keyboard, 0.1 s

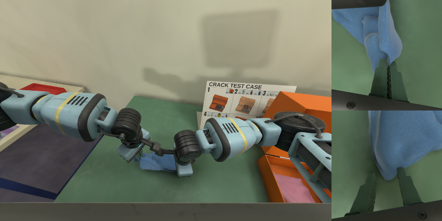R 56 512 174, -4 100 4, -10 -5 99, 32. L -110 455 200, 0 100 0, -57 0 -82, 2. Base. Head 0 44. Camera 549, 0 70 72, 100 0 0

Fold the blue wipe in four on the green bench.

R> f1 L> x1
